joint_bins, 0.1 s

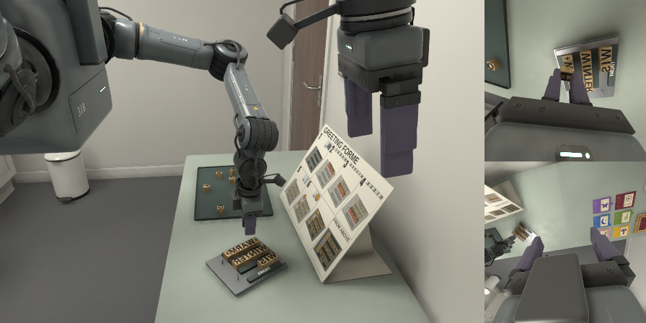R joints -26 141 33 97 -70 37 135, 512 -358 532, 15 -1 -99, -1 -100 1, 94. L joints 77 16 -112 93 -72 -15 -3, 399 91 88, -2 11 -99, 15 -98 -11, 21. Torso joints 699. Base. Camera 348 -714 697, 4 89 -45, 100 -6 -2

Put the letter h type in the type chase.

128 128 128 128 128 128 128 255 126 114 129 113 125 134 145 33 129 128 128 128
